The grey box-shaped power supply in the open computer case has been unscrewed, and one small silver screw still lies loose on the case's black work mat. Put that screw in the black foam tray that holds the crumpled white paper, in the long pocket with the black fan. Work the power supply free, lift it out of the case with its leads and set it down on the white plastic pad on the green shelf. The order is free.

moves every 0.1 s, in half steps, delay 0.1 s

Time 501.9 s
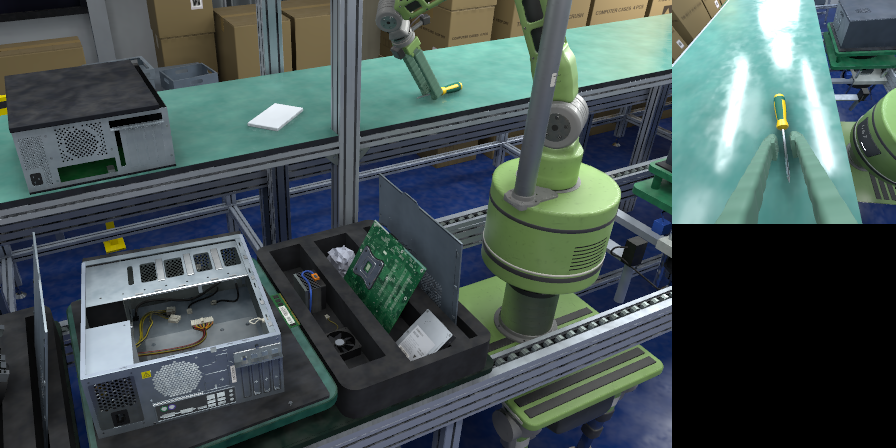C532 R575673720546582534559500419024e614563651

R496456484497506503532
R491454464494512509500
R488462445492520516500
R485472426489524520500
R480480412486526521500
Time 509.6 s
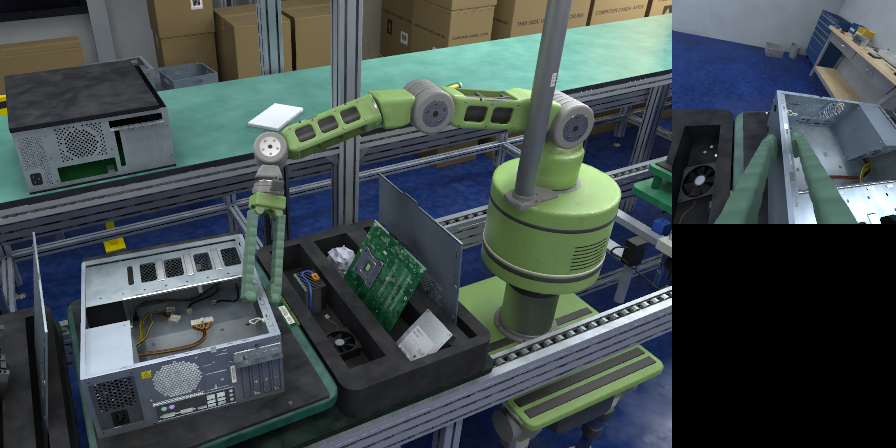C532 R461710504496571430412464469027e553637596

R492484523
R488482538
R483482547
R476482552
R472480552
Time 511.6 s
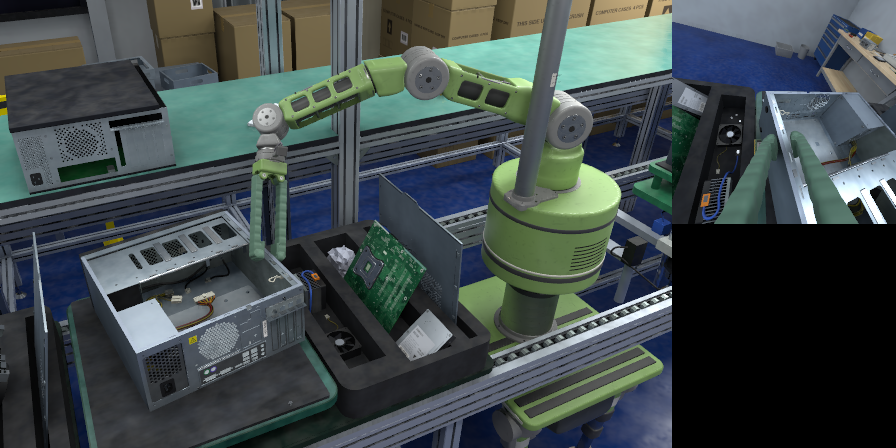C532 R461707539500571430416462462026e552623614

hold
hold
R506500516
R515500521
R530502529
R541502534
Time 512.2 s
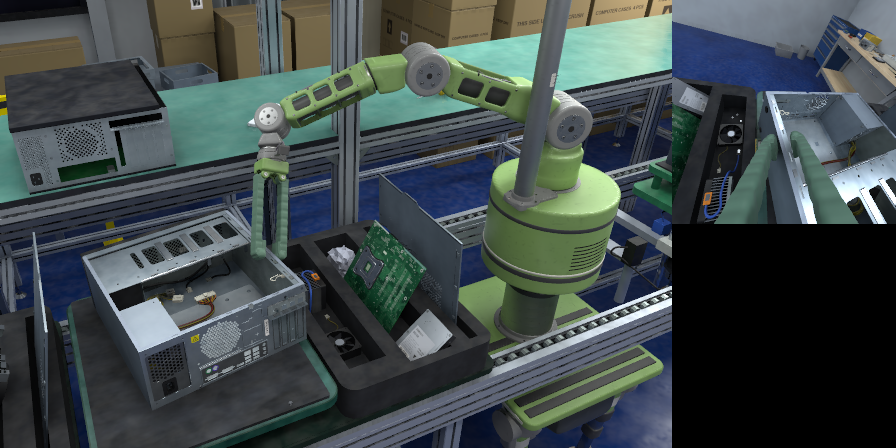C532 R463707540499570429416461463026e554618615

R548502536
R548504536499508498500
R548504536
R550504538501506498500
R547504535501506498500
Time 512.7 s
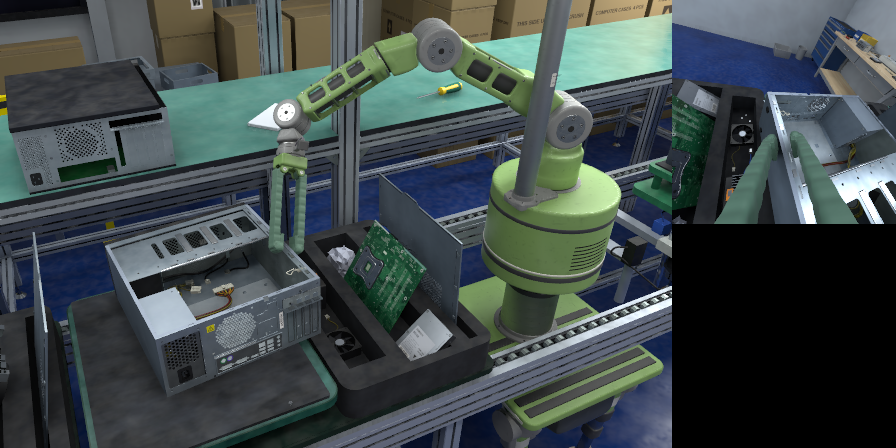C532 R473706547497570429415461465025e561605619

R547504533
R540506529
R528506518
R518506511499506498500
R514506508
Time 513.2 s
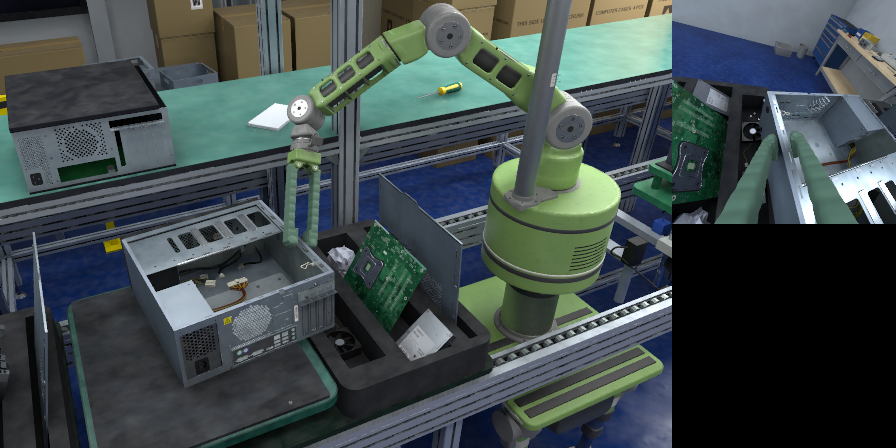C532 R479706551497571430415461465025e564599621

hold
hold
hold
R509504504
R504502501497506497525
hold
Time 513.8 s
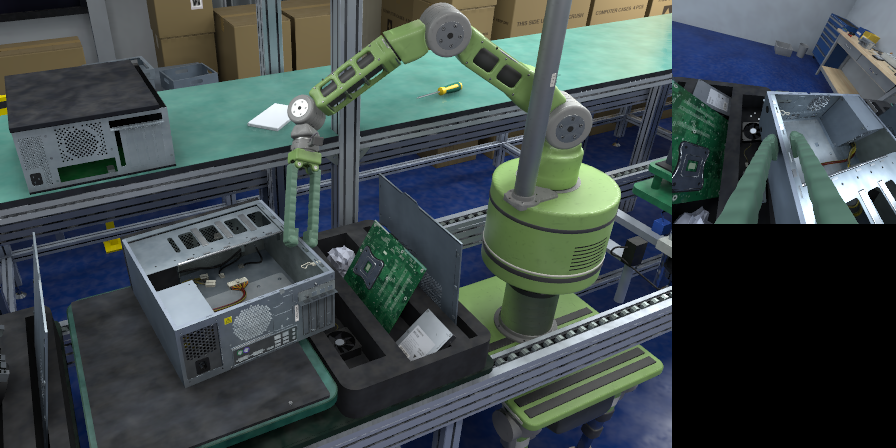C532 R479706552497571430415462465025e564599621

hold
hold
hold
hold
hold
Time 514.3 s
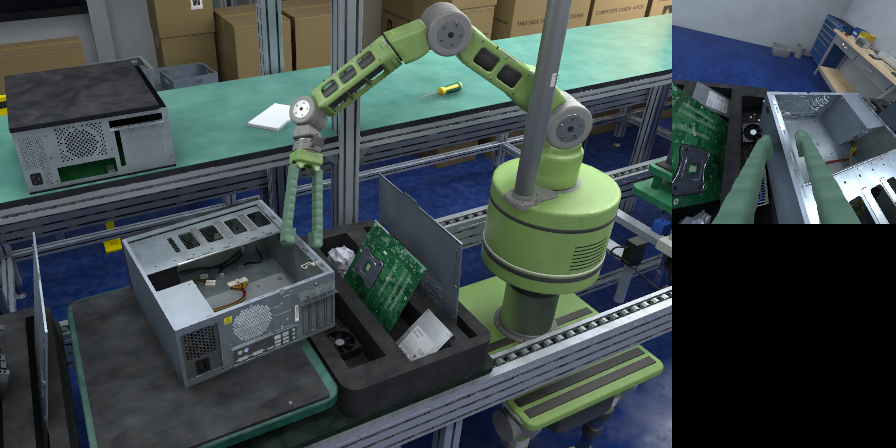C532 R480707552496570429413462467050e565598621

hold
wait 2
R499494504
R499484510
R499468518499500502500
R496456524501500504500
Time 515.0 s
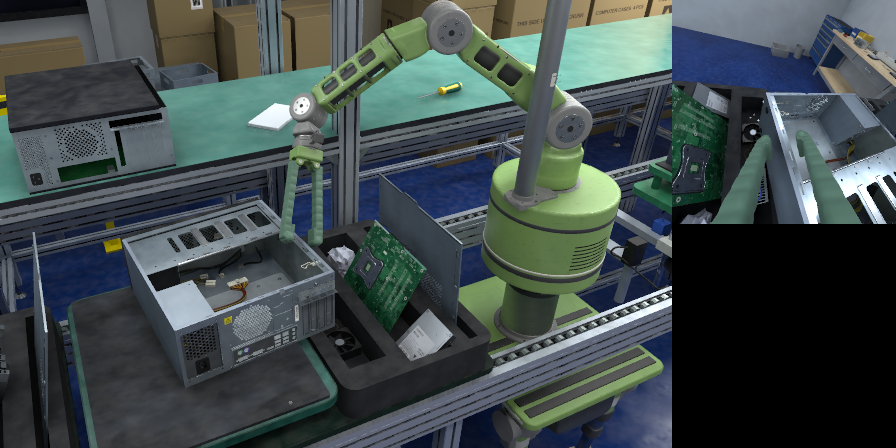C532 R479703554495570429414461468050e566596622

R477450515502504509500
R456452501503508513460
R431464480503512519460
R411476462504516526460
R404486450503516528500
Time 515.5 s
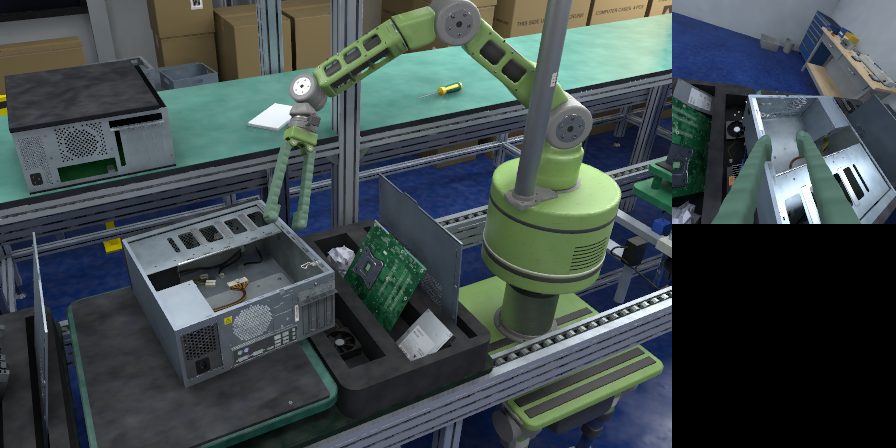C532 R465692552480570431418450473048e568593621

R398492446503518528460
R398498446503518528460
R399502444503518528500
R399506442502518530500
R403510443502518530500
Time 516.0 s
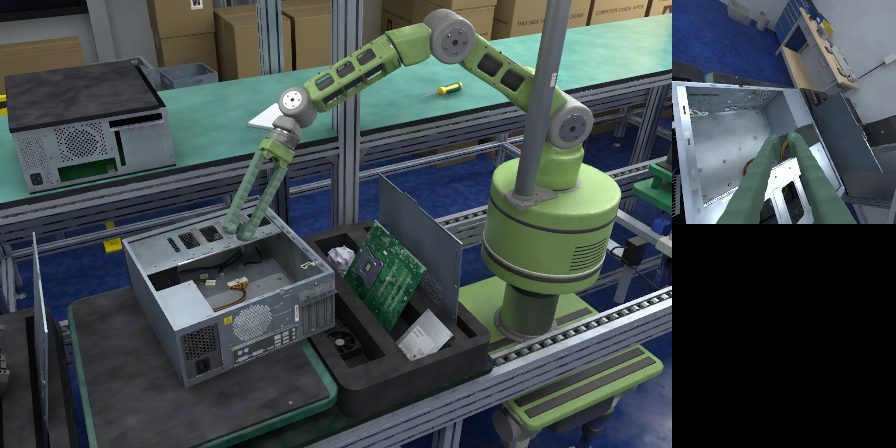C532 R439692537454564438429432483006e563603610

R414520448502516525500
R427526454503514521500
R447526467502510515500
R468522479500506508500
R486512490
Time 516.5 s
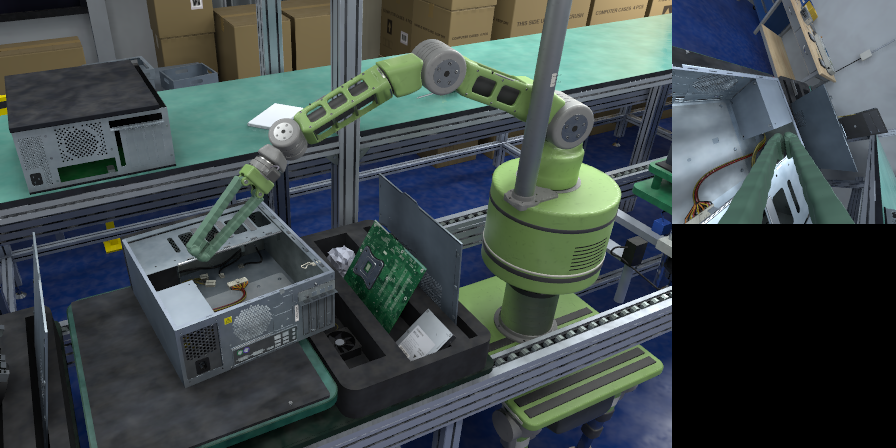C532 R422697526440557445438423487000e558617601

hold
hold
R500502500
hold
hold
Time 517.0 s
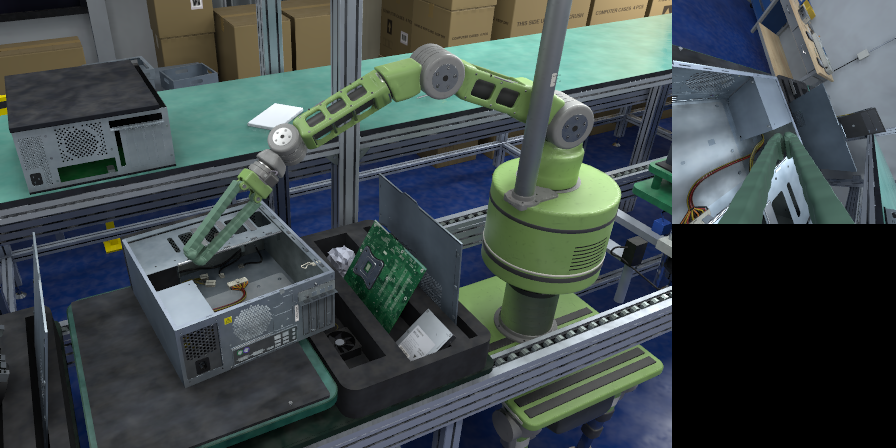C532 R422698526439557445439422488000e558618601

hold
R493510496
R484522490
R476538481
R471546478
R471548476
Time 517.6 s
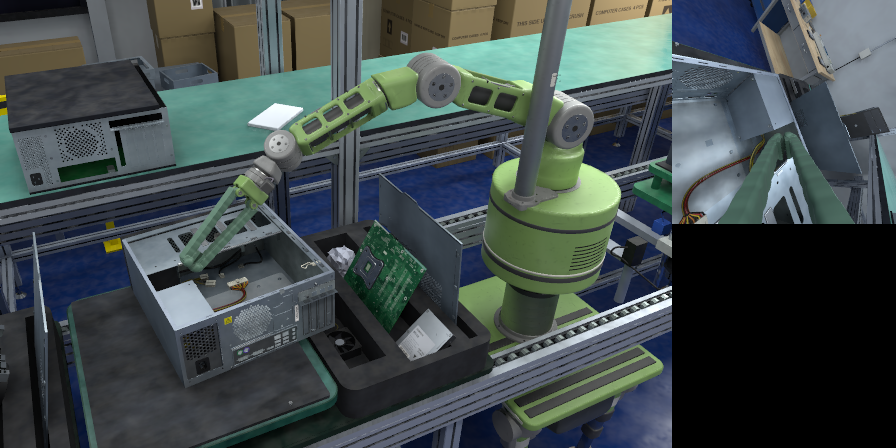C532 R418704523439557445438422488000e554629599

R476544475
R490526477
R501510480
R507500481
R507500481
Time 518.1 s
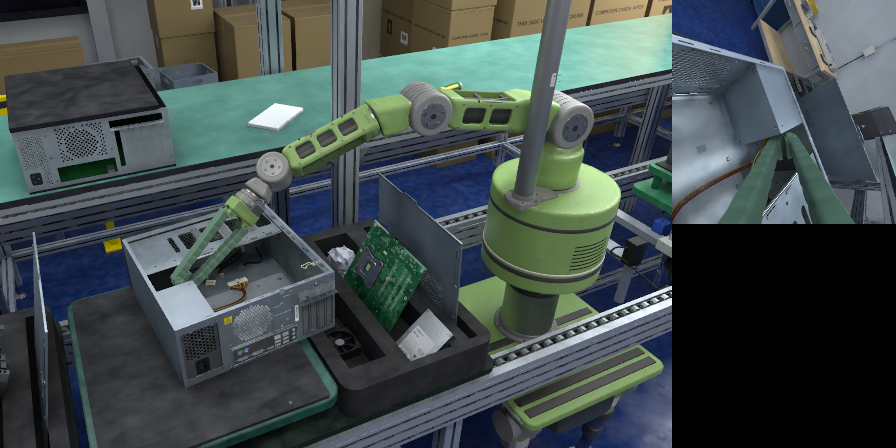C532 R415712518439557445439422488000e552639596

hold
hold
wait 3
R512502485
R518502488501498498500
R528502495501494496500
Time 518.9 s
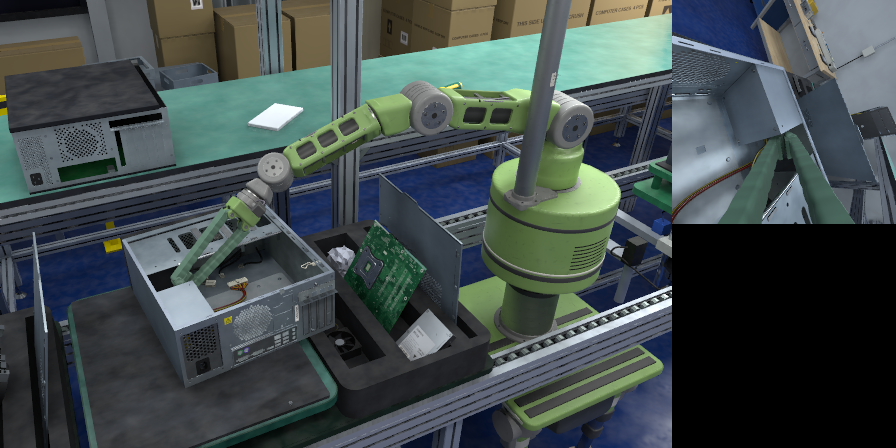C532 R415712518438556445439422488000e553637596

R537502500501492496500
R543502501503492495500
R547504502503492495500
R549506501503492495500
R549508501504492493500
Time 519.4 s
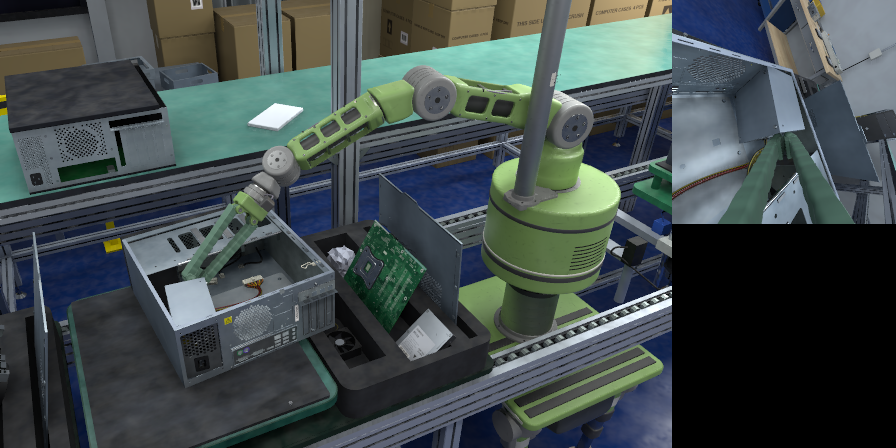C532 R422712523442559444438423483000e555626599

R550510499504490493500
R550510497503490495500
R552512493503490495500
R552512491506490493500
R553512487506490493500
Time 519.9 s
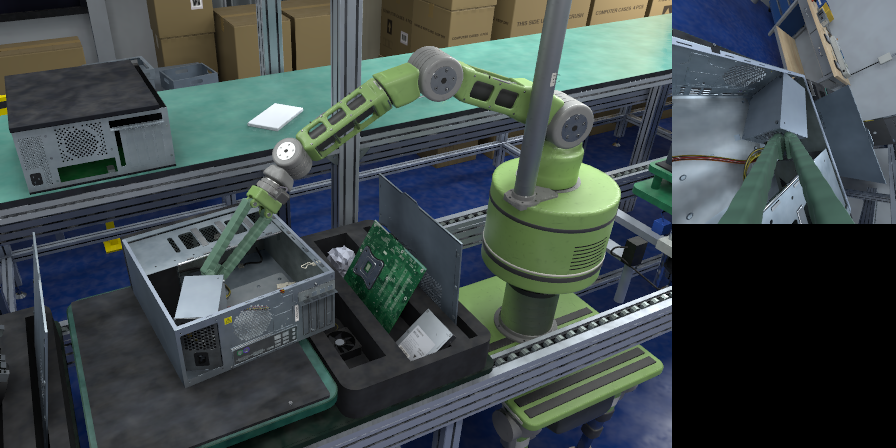C532 R432712526447563443436426478000e558617601

R552512485506490493500
R553512481506488493500
R551510478505488495500
R549508478505490495500
R545506479505492495500
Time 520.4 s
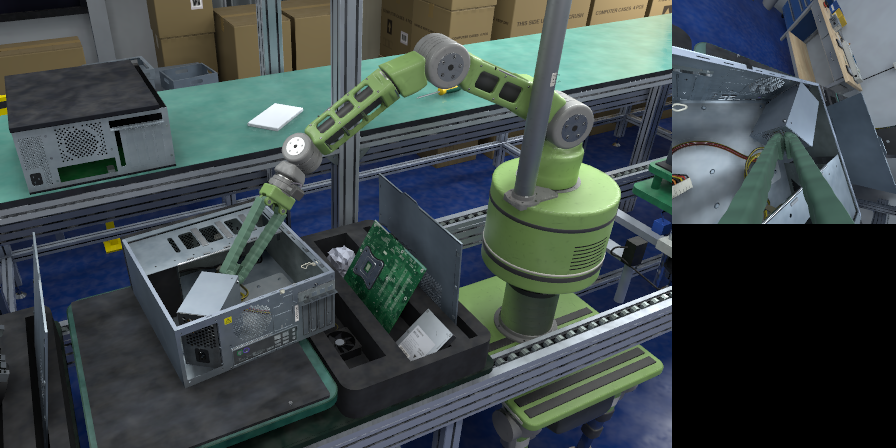C532 R443713527453567442435429471000e562610601

R532504488505494497500
R522502495503496497500
hold
hold
R502500501500498500500
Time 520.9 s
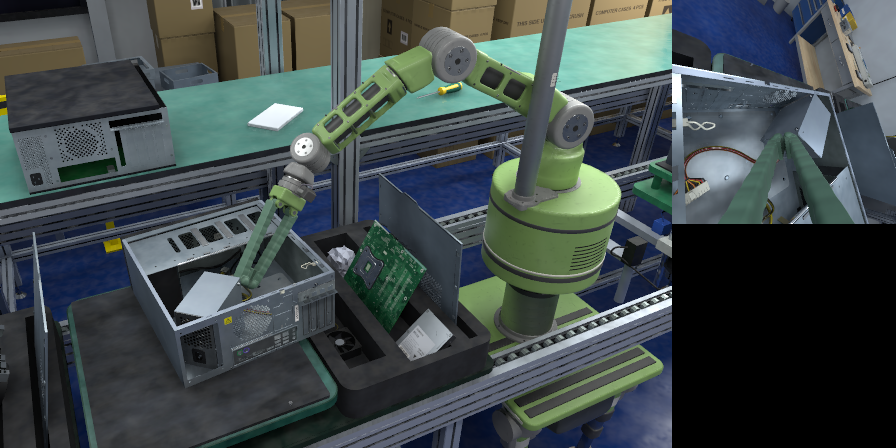C532 R449714524457569443435432467000e563608600

hold
hold
hold
R504488507
R510474515
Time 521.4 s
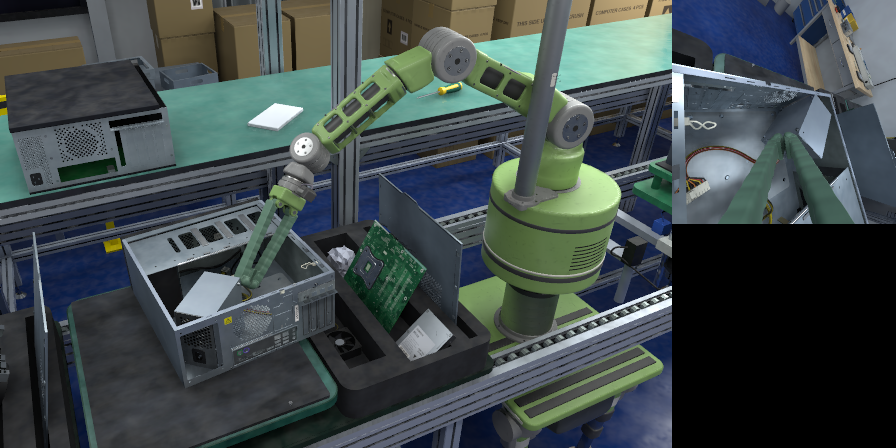C532 R450713524457569442435432467000e564607601

R520454526
R525444531499502498540
R518448527494506492540
R509464519489508487540
R500482508482512481540
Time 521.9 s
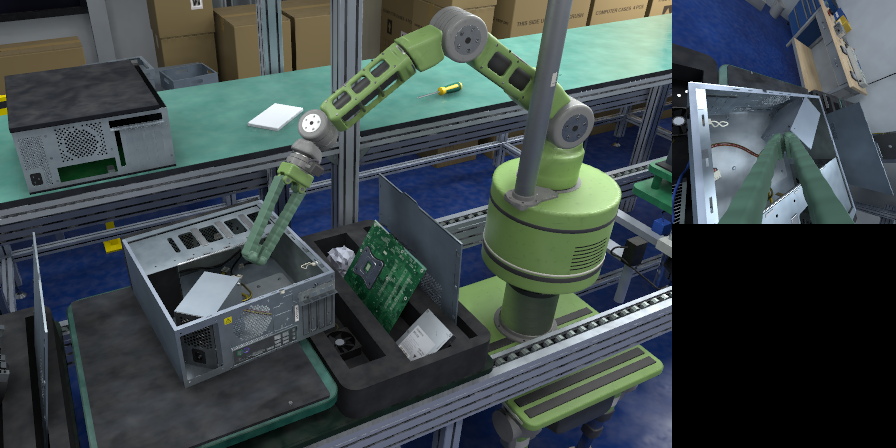C532 R454701531458569441430434473000e569597606

R491490502477516477540
R487496501475518477540
R486498498475518477540
R486494498475518477540
R486494498477518477540
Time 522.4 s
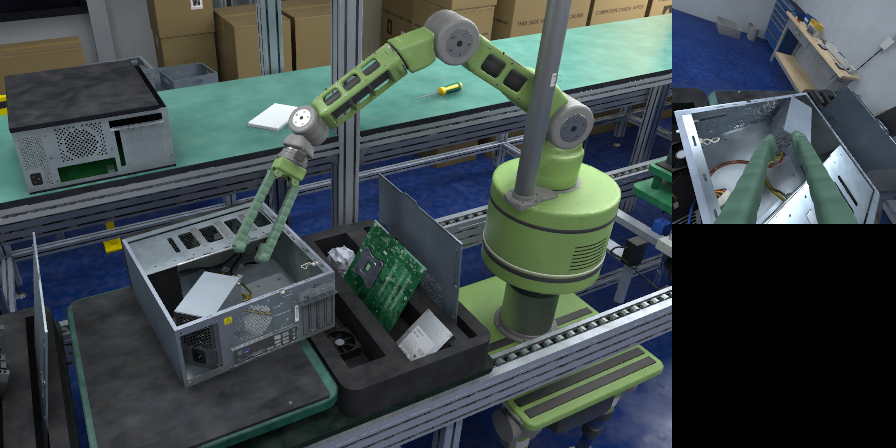C532 R451699531462563433415448499042e565601609

R486496498477518477540
R484494498475518477540
R484496500475518477540
R482496499475518477540
R484496498475518477540
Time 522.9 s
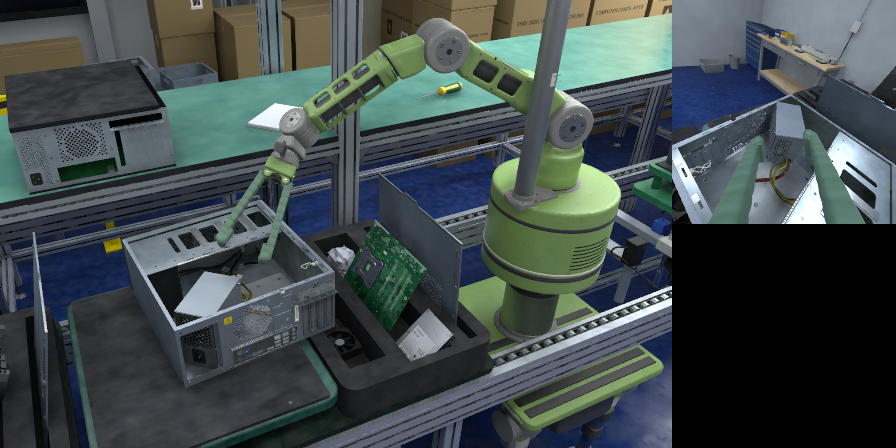C532 R447697531464556426407471523087e561607612

R485498496475518477540
R484498498477518477535
R486498496478516480500
R490496497481514485500
R494500498487510488500
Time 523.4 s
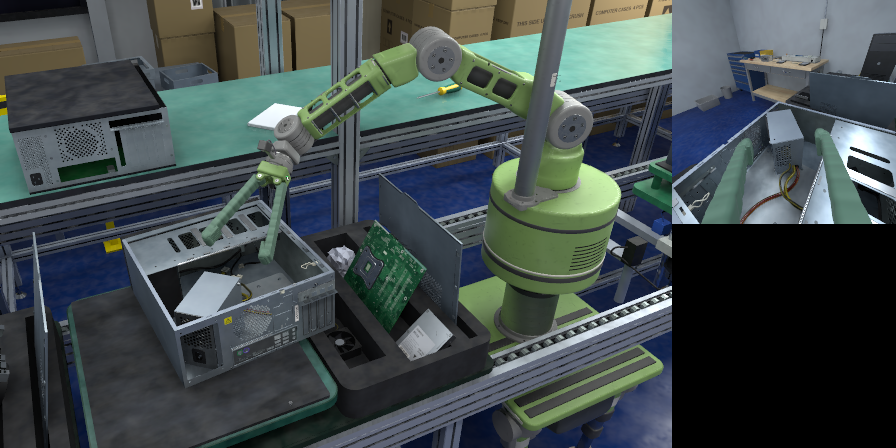C532 R443697530462548421409496541131e558611613

hold
R498500499
R500498500500500500500
hold
hold
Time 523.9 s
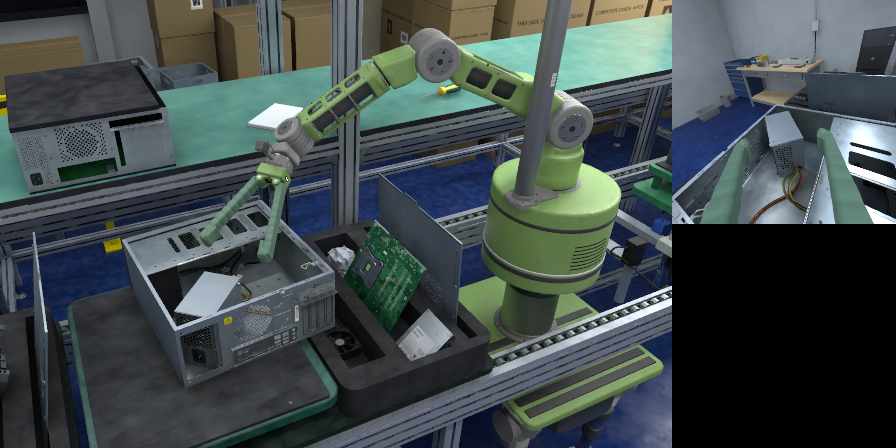C532 R443697530462547420410500543131e557612613

hold
R494506490
R487514478
R479528463
R474534452
R469540444
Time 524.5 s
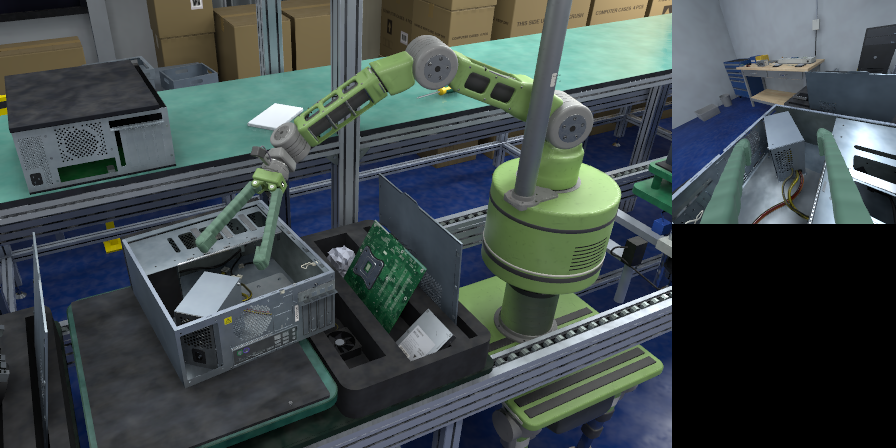C532 R440701524463547420410500543131e554620609

R470540442
R473536447
R476532450
R478528457
R481524464
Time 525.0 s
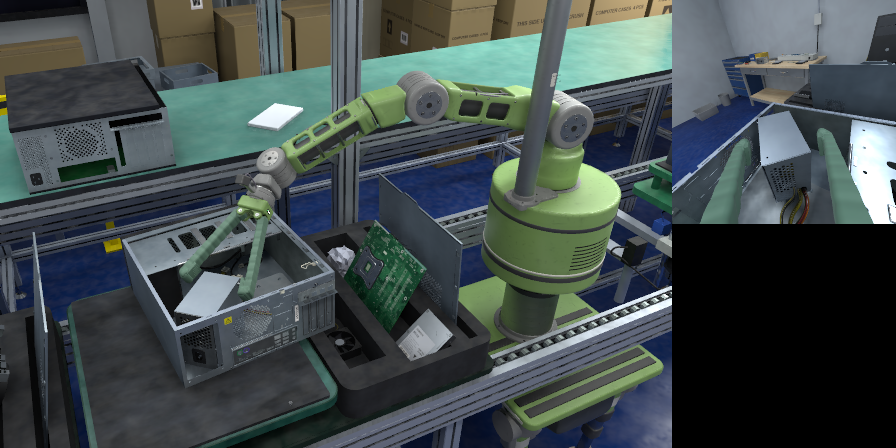C532 R433711509463548420409500542131e550640601

R486516474
R490510483
hold
hold
hold
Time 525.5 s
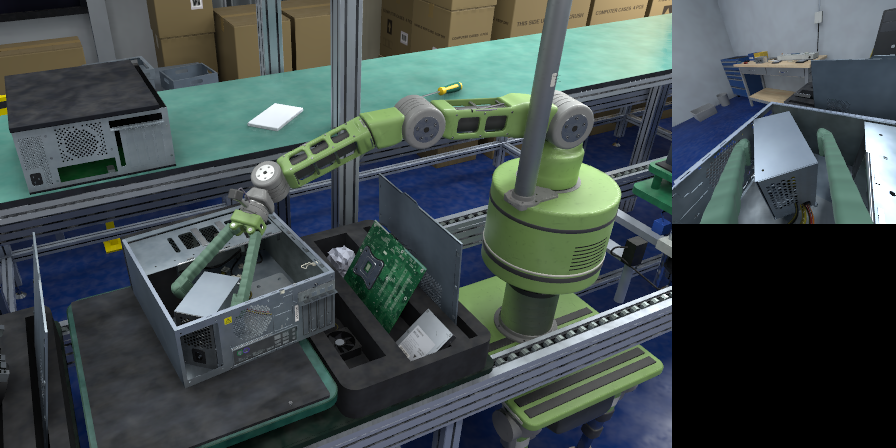C532 R430714504462547420410500543131e550648599

R500500500500500500460
R500500500500500500460
R500500500500500500460
hold
R500500500500500500460
R500500500500500500460
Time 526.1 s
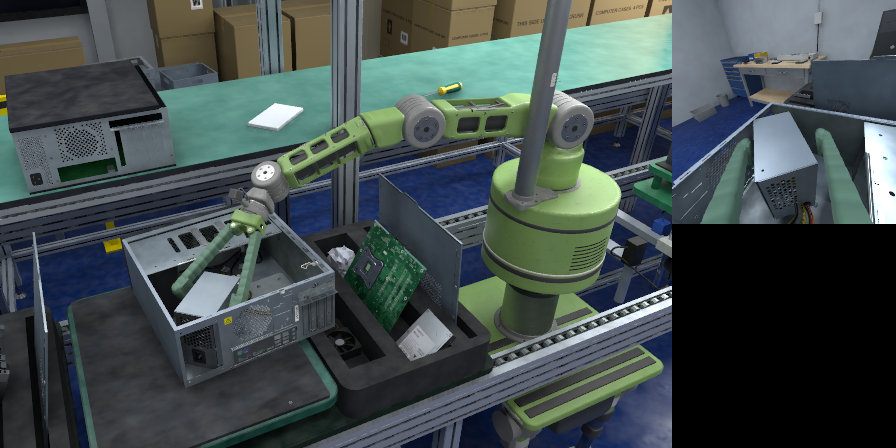C532 R430714504462547420410500543117e550648599

R500500500500500500460
R498500499500500500460
R498500501500502500490
R498500501500502500490
R500502500500502500490
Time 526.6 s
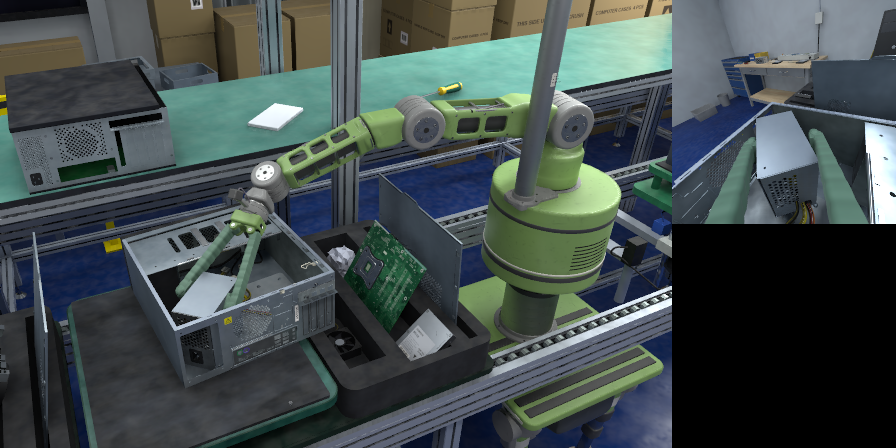C532 R430714505462547420410500543096e549648600

R501500498500502500490
R501500498500502500490
hold
hold
hold
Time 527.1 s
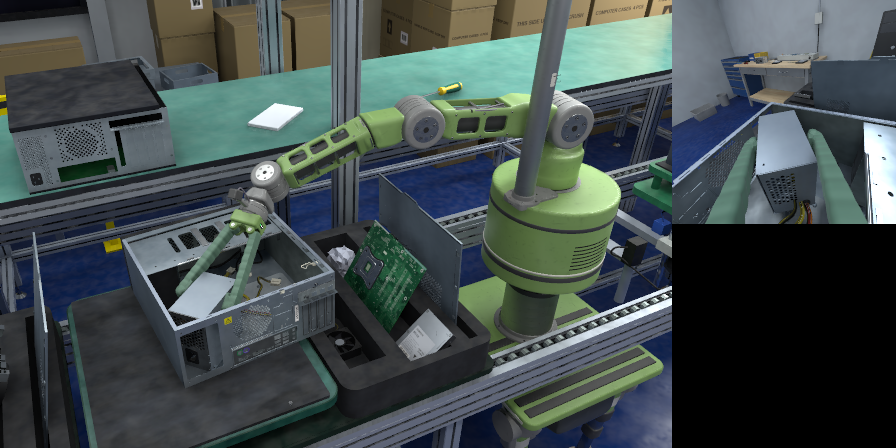C532 R430714505462547420410500543095e549648600

hold
R500500506
R501500513
R501498521
R500496525
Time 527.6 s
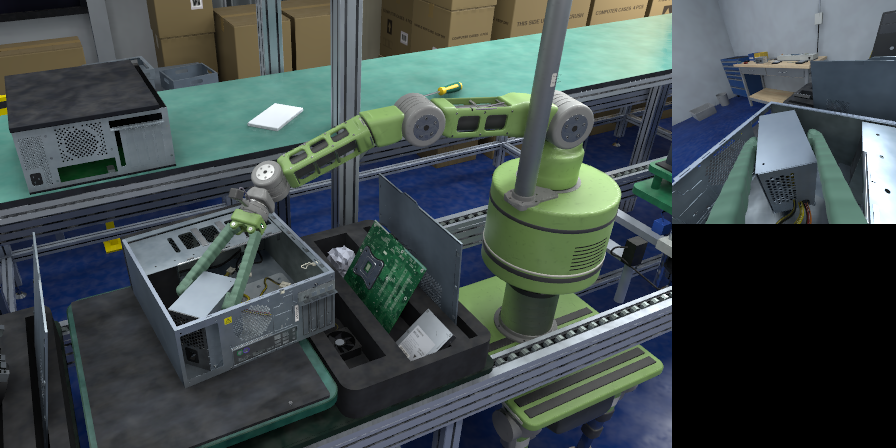C532 R430714506462547420410499543095e549646600

R499496518499500498500
hold
hold
hold
R499494502
R499486502e502482499
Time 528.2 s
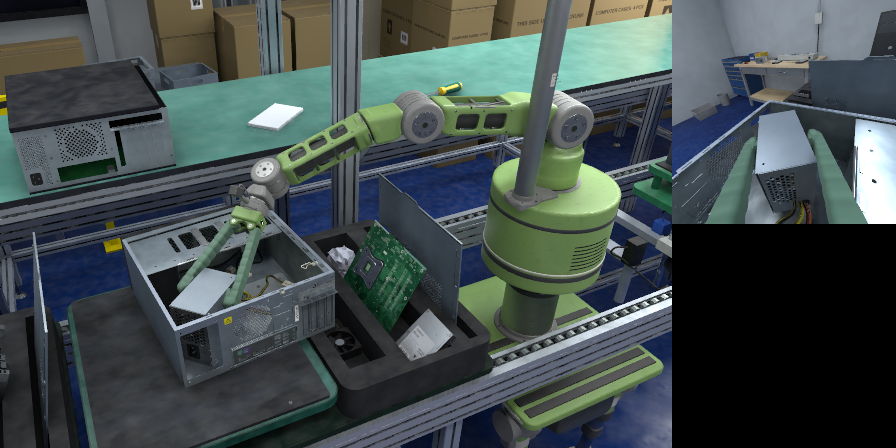C532 R430714508463547420409500542095e549646602

R501472502e502466501
R502454501e502452501
R502440501500502500500e502442499
R501428502e504430501
R503434503e502436501
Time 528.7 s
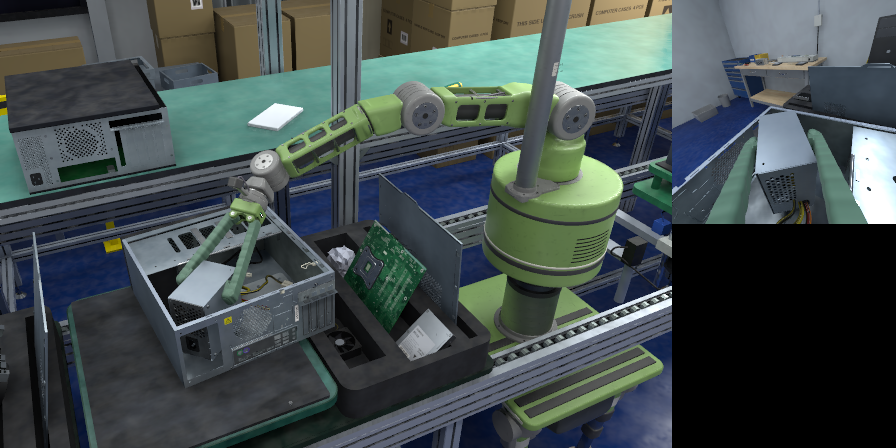C532 R430705508462547420410500543095e549635602

R501442502e502446501
R500450500e500452500
R502448501e502448501
R503454503e502452501
R501456502e502456501
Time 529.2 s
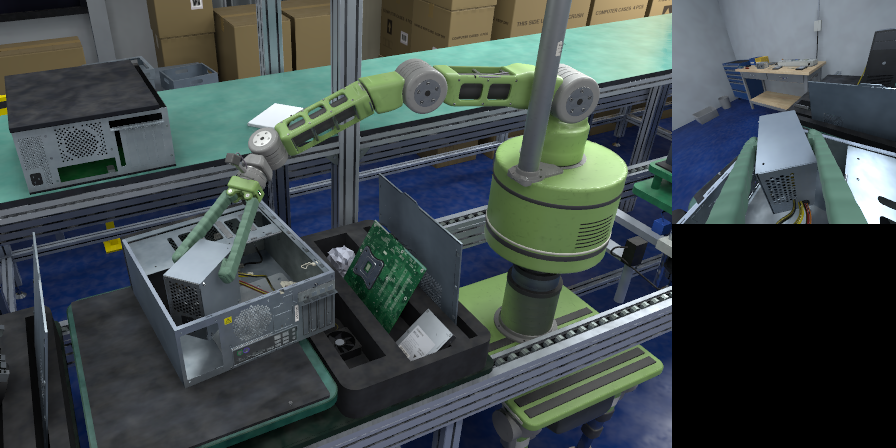C532 R430692509462547420410500543095e549623602

R501456502e500456500
R501456502e500456500
R503454503e500454500
R502454501e500454500
R502452501e500454500
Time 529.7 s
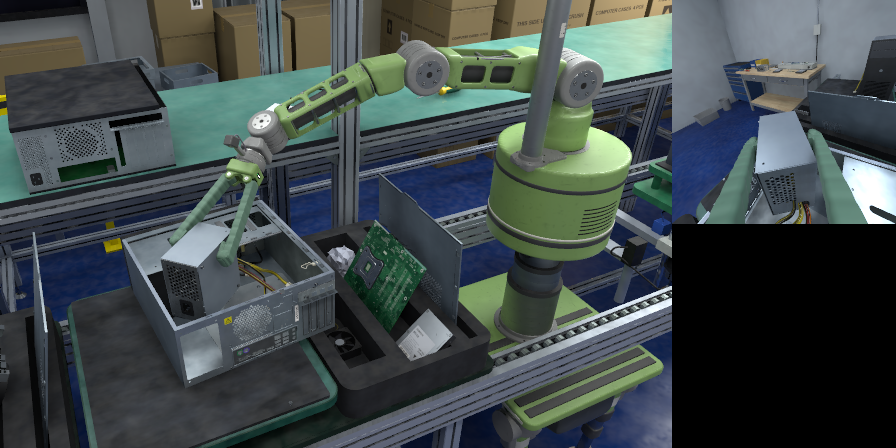C532 R430681509462547420410500543095e549612602

R501450502e500454500
R501454502e499456502
R501464502e499462502
R503478503
hold
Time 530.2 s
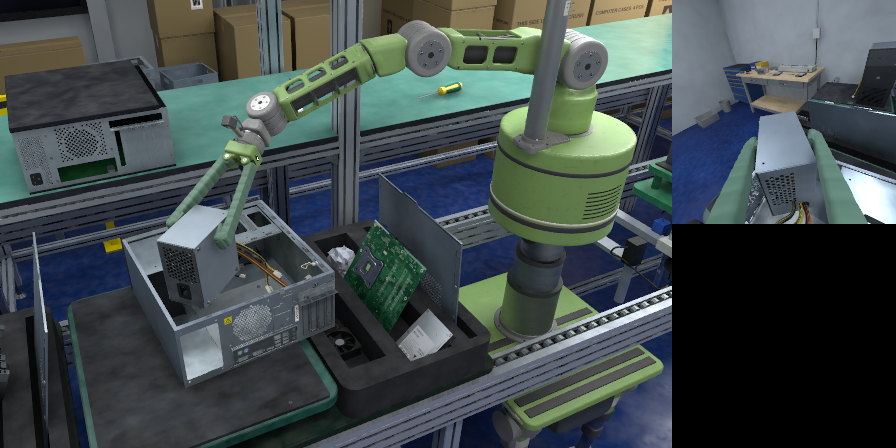C532 R430672508462547420410500543095e549602602

hold
hold
hold
hold
hold
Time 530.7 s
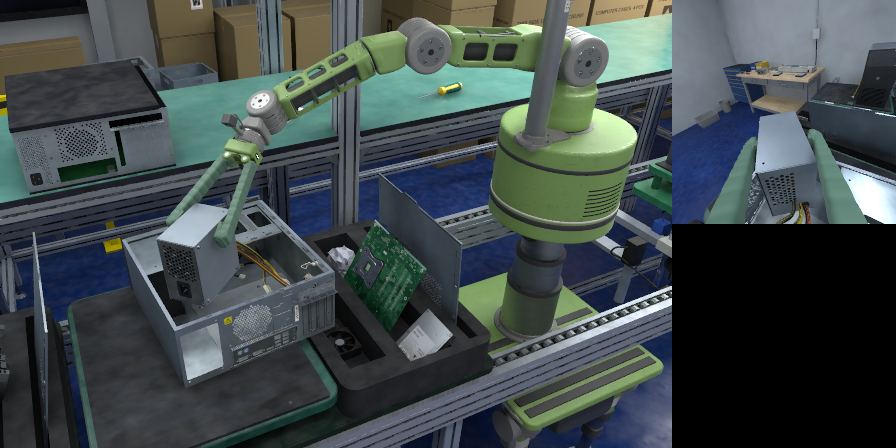C532 R430672509462547420410500543095e549603602

hold
hold
hold
hold
hold
